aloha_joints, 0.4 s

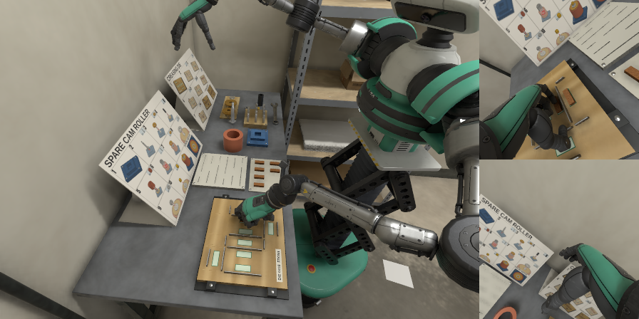R joints 106 24 -77 55 -107 82 -150, 655 -159 432, -3 1 -100, 100 0 -3, 96, tips 15 -12 123, 21 106 124, 4 106 125, -13 107 122, -28 104 102. L joints 52 65 -78 113 37 -54 58, 442 234 29, -9 2 -100, -99 8 10, 30, tips 16 -16 107, 16 -78 107, 6 -43 74, -10 -41 66, -21 -39 60. Torso joints 364. Base. Camera 506 624 657, -1 -73 -68, -100 -1 3
[0.900, 1.137, -1.366, 1.972, 0.645, -0.950, 1.005, 0.32, 0.016, -0.016, 0.107, 0.016, -0.078, 0.107, 0.006, -0.043, 0.074, -0.010, -0.041, 0.066, -0.021, -0.039, 0.060, 1.850, 0.420, -1.350, 0.957, -1.870, 1.431, -2.617, 1.00, 0.015, -0.012, 0.123, 0.021, 0.106, 0.124, 0.004, 0.106, 0.125, -0.013, 0.107, 0.122, -0.028, 0.104, 0.102, 0.364, 0.000, 0.000, 0.000]

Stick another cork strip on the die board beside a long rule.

[0.903, 1.138, -1.363, 1.977, 0.651, -0.955, 1.001, 0.32, 0.016, -0.015, 0.107, 0.016, -0.079, 0.108, 0.006, -0.043, 0.074, -0.010, -0.040, 0.065, -0.021, -0.039, 0.059, 1.851, 0.419, -1.350, 0.956, -1.870, 1.431, -2.618, 1.00, 0.015, -0.012, 0.123, 0.021, 0.106, 0.124, 0.004, 0.106, 0.125, -0.013, 0.107, 0.122, -0.028, 0.104, 0.102, 0.364, 0.000, 0.000, 0.000]
